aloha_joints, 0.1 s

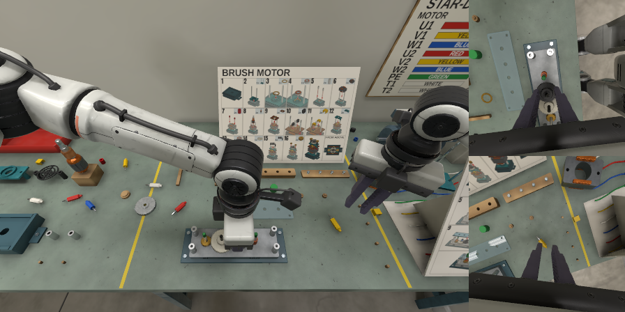R joints 69 66 -70 121 83 -94 83, 380 -289 102, 0 0 -100, -50 -87 0, 22. L joints 95 10 -108 112 88 -72 11, 321 -7 55, 0 0 -100, -100 0 0, 34. Torso joints 383. Base. Head 0 48. Camera 149 0 530, 67 0 -74, 0 -100 0
[1.654, 0.176, -1.888, 1.950, 1.537, -1.259, 0.197, 0.27, 1.198, 1.154, -1.230, 2.114, 1.442, -1.643, 1.454, 0.17, 0.383, 0.000, 0.000, 0.000, 0.000, 0.839]

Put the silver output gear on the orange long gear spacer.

[1.709, 0.187, -1.859, 1.959, 1.604, -1.285, 0.169, 0.23, 1.204, 1.063, -1.233, 2.079, 1.463, -1.671, 1.551, 0.49, 0.382, 0.000, 0.000, 0.000, -0.001, 0.838]
